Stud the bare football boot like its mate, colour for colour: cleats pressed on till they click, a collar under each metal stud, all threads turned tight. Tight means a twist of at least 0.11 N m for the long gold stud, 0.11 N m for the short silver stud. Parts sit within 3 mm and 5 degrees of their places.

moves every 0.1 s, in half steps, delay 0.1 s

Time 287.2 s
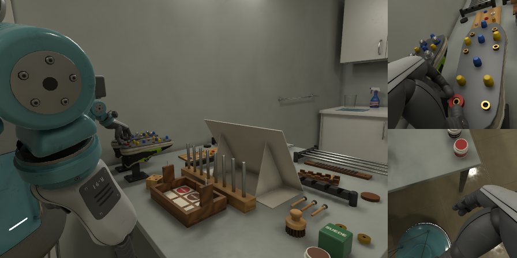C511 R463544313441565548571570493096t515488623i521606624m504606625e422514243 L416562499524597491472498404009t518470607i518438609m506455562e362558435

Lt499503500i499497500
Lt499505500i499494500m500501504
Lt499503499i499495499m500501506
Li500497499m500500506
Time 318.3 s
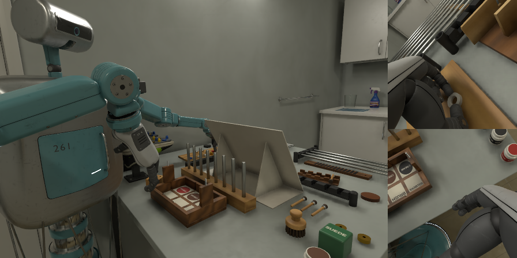C511 R462544374453565559568570478096t515488623i521606624m504606625e407514314 L536601584500600500411500454007t518469606i518437607m506456570e456536535

Lm500500497
hold
Lm500500497
hold
L498502500
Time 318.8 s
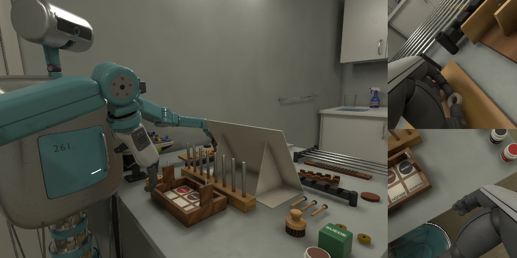C511 R462544374453565559568570478096t515488623i521606624m504606625e407514314 L536601584500600500411500454007t518469606i518437607m507456566e456536535

L498498500m500499498
L498490500
L500482500
L498472498
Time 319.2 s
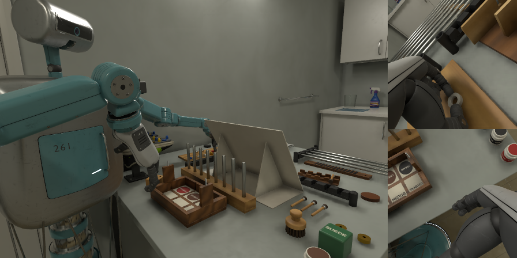C511 R462544374453565559568570478096t515488623i521606624m504606625e407514314 L536601584500600500411500454008t518469606i518438608m507455563e455535536

L494460499
L482446498500494500500
L465432495500486500500e438474531
L453422494500476500500
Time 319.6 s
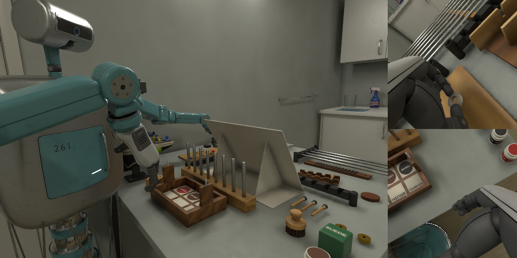C511 R463544374453565559568570478096t515488623i521606624m504606625e407514314 L534592583500600500412500452008t518469606i518438608m507455563e450533539

L447416492500468500500e433494518
L445414495500464500500e445506509
L445416495498462500500e458514501
L445416493498462500500e470514499
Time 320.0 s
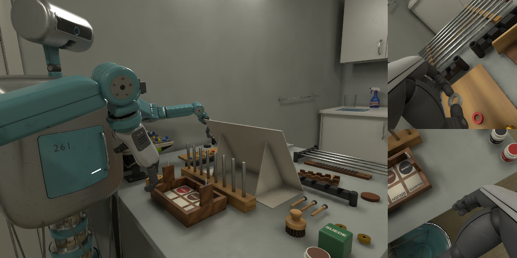C511 R462544374453565559568570478096t515488623i521606624m504606625e407514314 L523575582500600501424501435008t518469606i518438608m507455563e435530544

L443418493498462502500
L443418493500464502500
L445418493500464502500e496504498
L445422491498466502500e504506498
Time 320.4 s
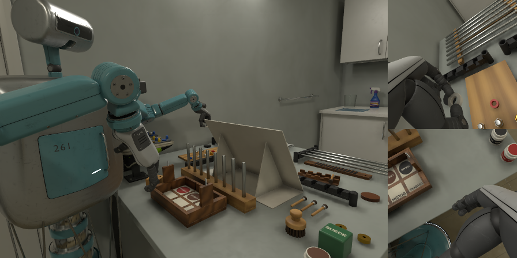C511 R462544374453565559568570478096t515488623i521606624m504606625e407514314 L512557581501600501444501417008t518469606i518438608m507455563e429531544

L447430490498470502500
L451446492498478502500
L455466494498488502500
L467486495
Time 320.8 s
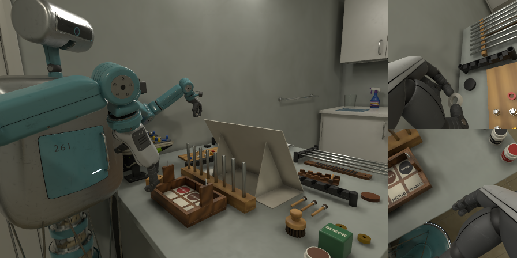C511 R462544374453565559568570478096t515488623i521606624m504606625e407514314 L500542579501600501463501407008t518469606i518438608m507455563e429531544

L486496497
L498500500500500500500
hold
hold
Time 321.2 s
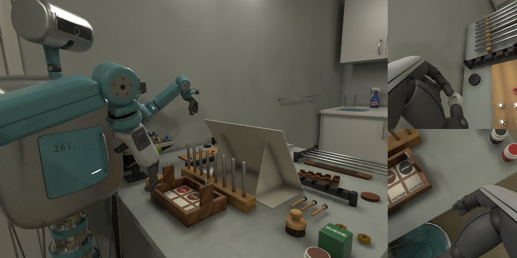C511 R462544374453565559568570478096t515488623i521606624m504606625e407514314 L496540579500600500465501406008t518469606i518438608m507455563e427532544

B500499500
B502494502
B506485506
B510475511
B514465514
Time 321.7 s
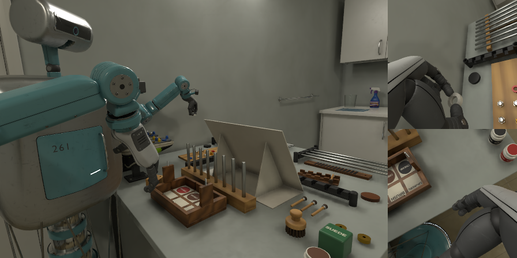C511 R462544372452566559568570478096t515488623i521606624m504606625e407514312 L494541577500600500466500406008t518469606i518438608m507455563e425532541

B517456517
B520449520
B522444523
B523441524
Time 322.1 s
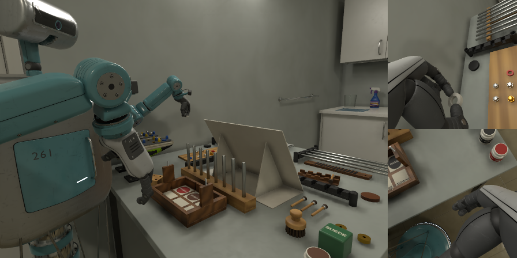C511 R461544357449566556569570482096t515488623i521606624m504606625e409514294 L483541563500600500470500405008t518469606i518438608m507455563e416532524

B524439525
B524439525
B523442524
L500500500 B521446522
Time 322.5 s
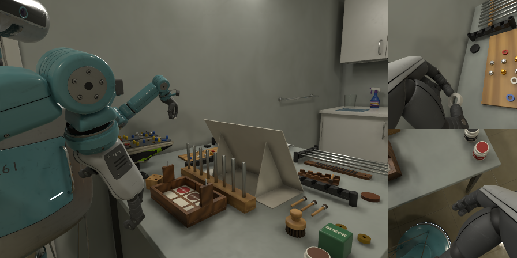C511 R461544335445565552571570487096t515488623i521606624m504606625e414514269 L467540543500600500478500403008t518469606i518438608m507455563e403532499

B519451520
B517458517
B513467513
B509476509
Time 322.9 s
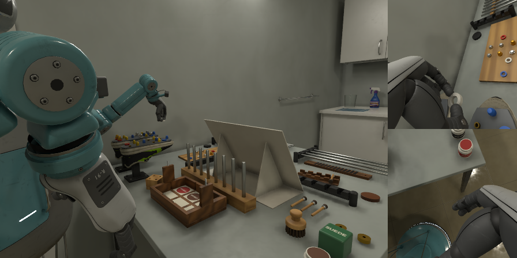C511 R462544317442565549571570491096t515488623i521606624m504606625e419514248 L455540525500600500484501401008t518469606i518438608m507455563e394532477

B505487506
hold
hold
hold
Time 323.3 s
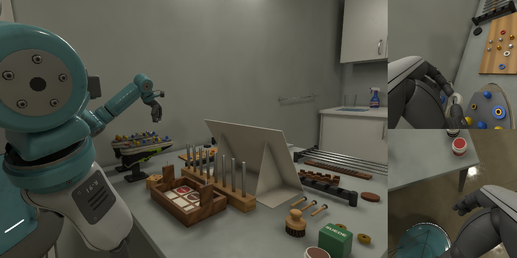C511 R463544312441565548571570493096t515488623i521606624m504606625e421514242 L451540519500600501486501401008t518469606i518438608m507455563e391532470

hold
hold
hold
hold
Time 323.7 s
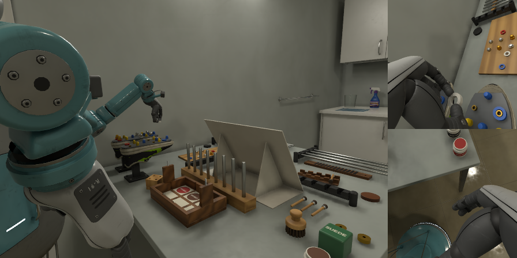C511 R463544312441565548571570493096t515488623i521606624m504606625e421514242 L452540520500600500486500401008t518469606i518438608m507455563e392532471

L484508497500490500500
L467518493500478500500
L457526492500470500500
L457528492500466500500
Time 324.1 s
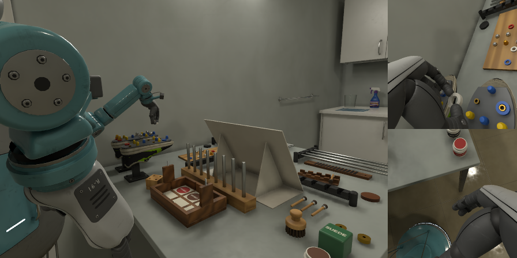C511 R463544312441565548571570493096t515488623i521606624m504606625e421514242 L447543519500600500496500400008t518469606i518438608m507455563e390533470

L459532491500462500500
L463534493500464500500
L473540494498476500500
L486542497498488500500
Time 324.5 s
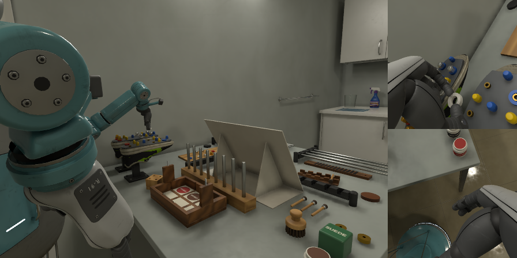C511 R463544312441565548571570493096t515488623i521606624m504606625e421514242 L439550517500600500521500402008t518469606i518438608m507455563e386537467

L494528499
L498512498500498502500
hold
L500498500500500500500
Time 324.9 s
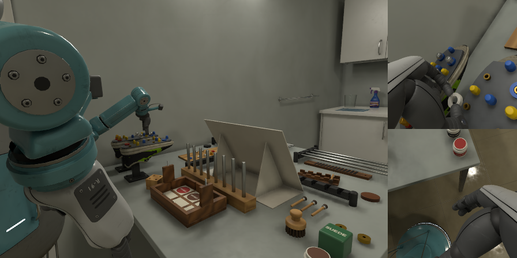C511 R463544312441565548571570493096t515488623i521606624m504606625e421514242 L438555517500600500524500403008t518469606i518438608m507455563e385540465

hold
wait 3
L502500502
hold
L500500502
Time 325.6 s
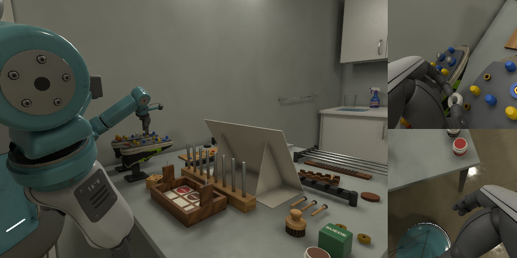C511 R463544312441565548571570493096t515488623i521606624m504606625e421514242 L438554517500600500524500403008t518469606i518438608m507455563e385540465

hold
hold
hold
L500518500e492502497
L502534498
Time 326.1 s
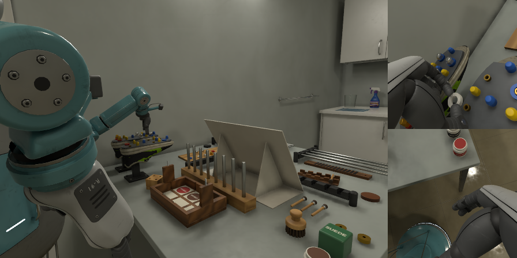C511 R463544312441565548571570493096t515488623i521606624m504606625e421514242 L438555517500600500524500403008t518469606i518438608m507455563e385540465

L500532498
L500522500
L500514500
L500510500
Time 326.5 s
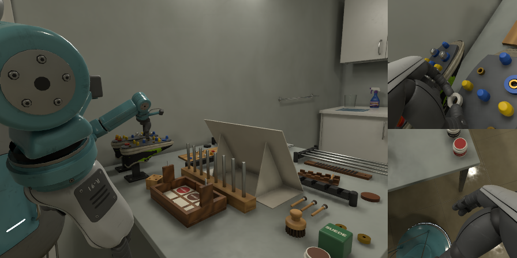C511 R463544312441565548571570493096t515488623i521606624m504606625e421514242 L438561517500600500524500403008t518469606i518438608m507455563e384542464

L500508500
L500508500
L500508500
L500506500
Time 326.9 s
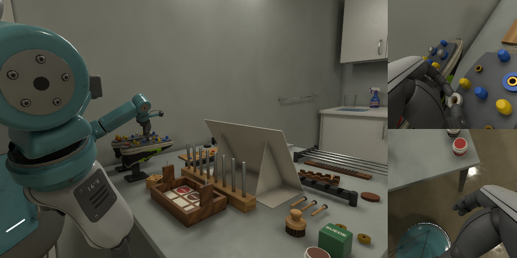C511 R463544312441565548572570493096t515488623i521606624m504606625e421514242 L438562517500600500524500403008t518469606i518438608m507455563e383543463

hold
hold
hold
Lt500495498i501506497
Lt501500500i500501500
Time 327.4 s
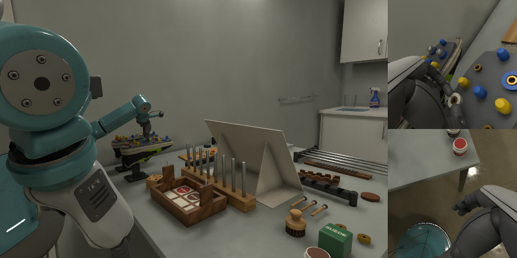C511 R463544312441565548571570493096t515488623i521606624m504606625e421514242 L438563517500600500524500403008t518469606i518438608m507455563e383543463

Lt500501500i500499500
Lt500502500i500498500
Lt500503500i500498500
Lt500504501i500497500
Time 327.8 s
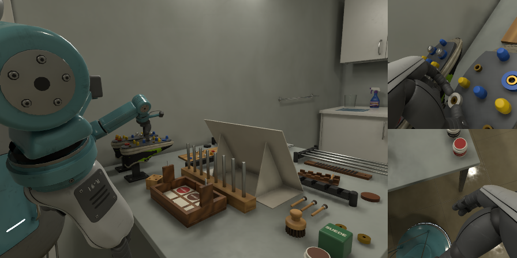C511 R463544312441565548571570493096t515488623i521606624m504606625e421514242 L438563517500600500524500403010t518471606i518436608m507455563e383543463

Lt499504500i499494500m500501504
Lm500502507
Li498496500m500502507
Li499499500m500500506
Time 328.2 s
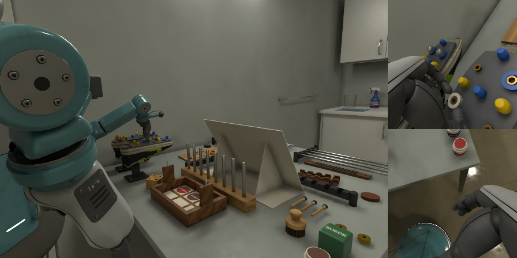C511 R463544312441565548571570493096t515488623i521606624m504606625e421514242 L438563517500600500524500403016t517475607i517430608m507457568e383543463

L500490500i500501500m500499504
L500470500m500499503
L502456500
L500458500
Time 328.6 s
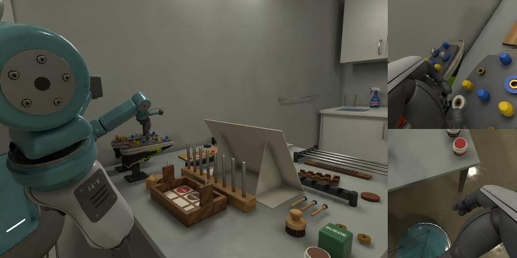C511 R463544312441565548571570493096t515488623i521606624m504606625e421514242 L438559517500600500524500403017t517475606i517431608m507456573e384542464

L500472500
L500488500
hold
hold
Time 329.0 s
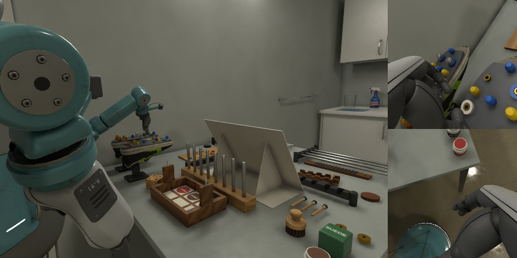C511 R463544312441565548571570493096t515488623i521606624m504606625e421514242 L438554517500600500524500403017t517475606i517431608m507456574e385540465

L500498500
R500490500e498492502 L500492500e508502497
R498474500e495480506 L500478500e520504494
R498458500e493464509 L498462500e518488497
R498450500e493454511 L498450500e506464505
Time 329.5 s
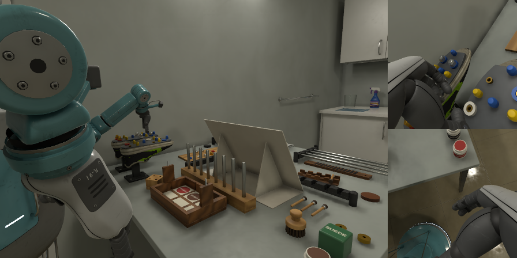C511 R463541312441565548572570493096t515488623i521606624m504606625e421512243 L438551517500600500524500403017t517475606i517431608m507456574e387540465

R500444500e493450511 L500444500500500500500e495446510
R500448500e493452509 L500448500e491442511
R500456500e493456509 L500456500e491448509
R500460500e493458509 L500460500e493452507
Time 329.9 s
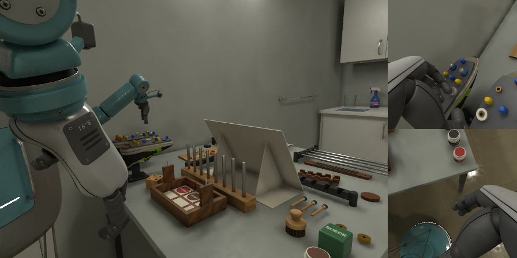C511 R462529312441565548572569493096t515488623i521606624m504606625e419502245 L438539517500600500524500403017t517475606i517431608m507456574e387531467

R500456500e493456509 L500456500e493448509
R500458500e493454509 L500456500e491448509
R500466500e493460507 L500462500e491452507
R502478500e495470506 L502474500e492462503
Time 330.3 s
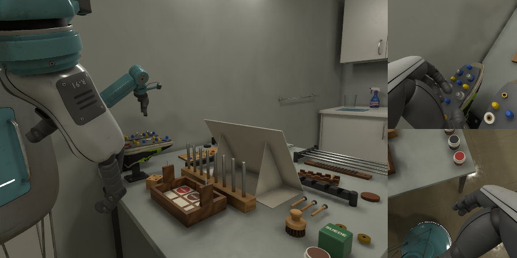C511 R462521312441565548571570493096t515488623i521606624m504606625e418493247 L438531517500600500524500403017t517475606i517431608m507456574e385520468

Le496480500
hold
hold
hold
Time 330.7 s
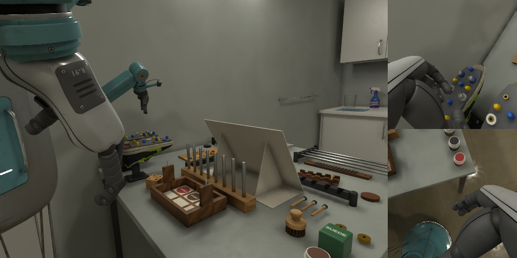C511 R463519312441565548571570493096t515488623i521606624m504606625e417489248 L438528517500600500524500403017t517475606i517431608m507456574e384515468

hold
L515506509500502500500t500501500i500499500
L532514517500506500500
L548526524500510500500
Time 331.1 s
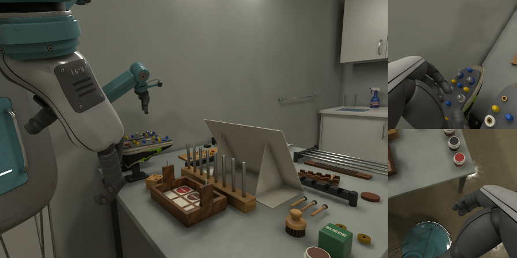C511 R463519312441565548571570493096t515488623i521606624m504606625e417489247 L440529518500600500523500403017t517476606i517430608m507456574e385515469

L558534527500514500500
L559538529502518500500
L554536528502516500500
L546530524500512500500
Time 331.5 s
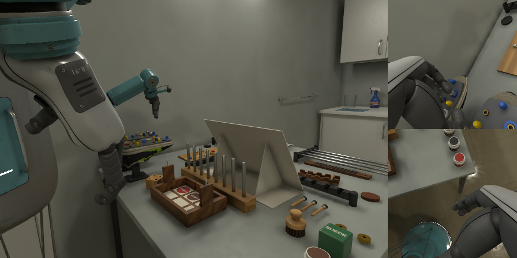C511 R463519312441565548572570493096t515488623i521606624m504606625e417489247 L451536524500600500513500401018t517476606i517430608m507456574e391514470

L536522519500508500500
L521512510
hold
L500500500
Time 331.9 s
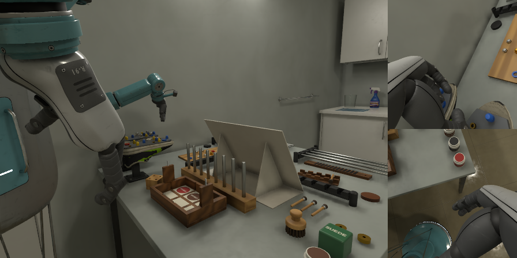C511 R463519312441565548571570493096t515488623i521606624m504606625e417489247 L458540527499600500508500400018t517476606i517430608m507456574e397513471

hold
hold
B499503499
B496509496
R500500502 B492518493
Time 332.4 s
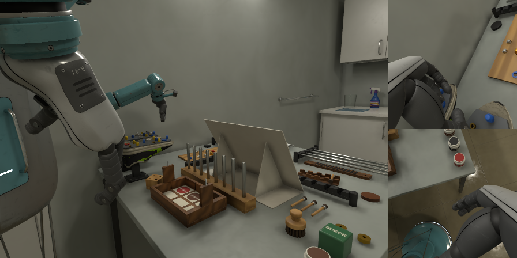C511 R463519312441565548571570493096t515488623i521606624m504606625e417489248 L458540527500600500508500400018t517476606i517430608m507456574e397513472

B487528489
B484537485
B481545482
B478551480
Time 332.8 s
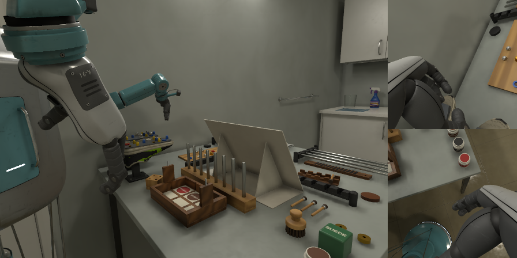C511 R461519322443565550571570490096t515488623i521606624m504606625e413489259 L463540536500600500505500400018t517476606i517430608m507456574e400513483

B476556478
B475559476
B474561475
B474561476
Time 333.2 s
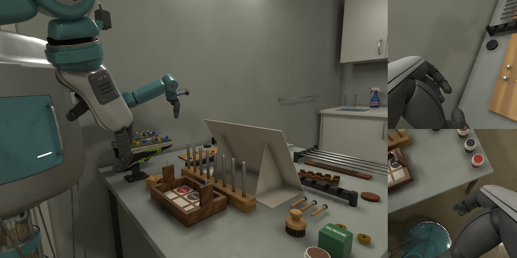C511 R458519342446565553570570486096t515488623i521606624m504606625e407489282 L475540556500600500499500400018t517476606i517430608m507456574e408513507

B475559476
B476556477
B478552479
B480546482
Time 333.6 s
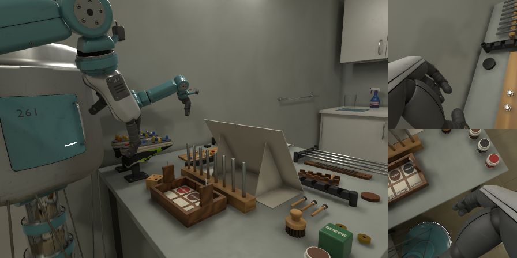C511 R457519364450565557569570480096t515488623i521606624m504606625e401489308 L489540576499600500491500400018t517476606i517430608m507456574e419513532

L500500498 B483538485
B487530488
B491521491
B495511495
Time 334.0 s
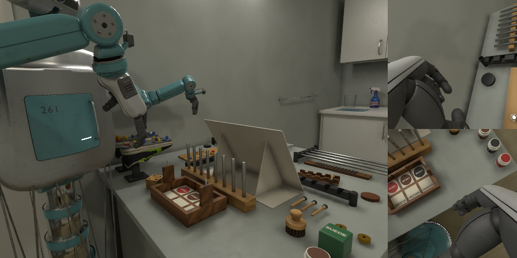C511 R457519379453566559568569477096t515488623i521606624m504606625e398489325 L499541589499600500486500401018t517476606i517430608m507456574e427513548

hold
hold
hold
hold
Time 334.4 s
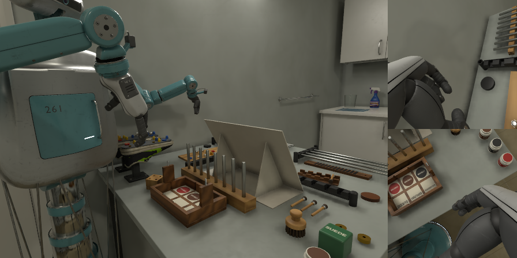C511 R457519380454565560568570477096t515488623i521606624m504606625e398489328 L501540591500600500485500401018t517476606i517430608m507456574e429513551

hold
L512516497
L523532492500504500500
L531554491500508500500
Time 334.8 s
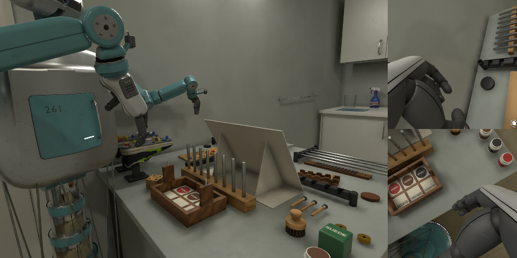C511 R457519381454565560568570477096t515488623i521606624m504606625e398489328 L502541591500600500486500401018t517476606i517430608m507456574e429513550

L532574493500512500500
L534588493500516498500
L533592491500518498500
L535594489500520500500e515516487
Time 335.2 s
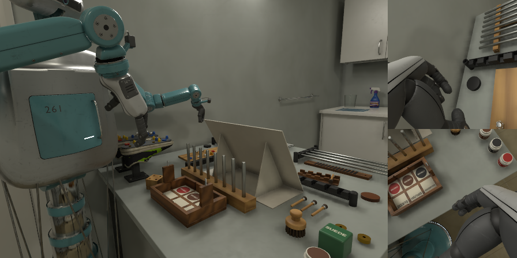C511 R457519381454565560568570477096t515488623i521606624m504606625e398489328 L509556589499600500477500403018t517476606i517430608m507456574e432516548

L535594491500520500500e519514486
L535594491500520498500e527516482
L535592491500518498500
L533584491500516498500
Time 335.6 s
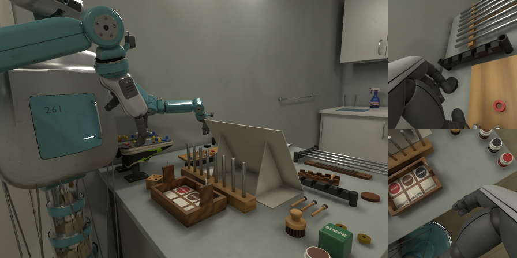C511 R457519381454565560568570477096t515488623i521606624m504606625e398489328 L516576587499600500464500407018t517476606i517430608m507456574e436520545

L530576494500514498500
L528558494
L526542494500504500500
L516522495500502500500
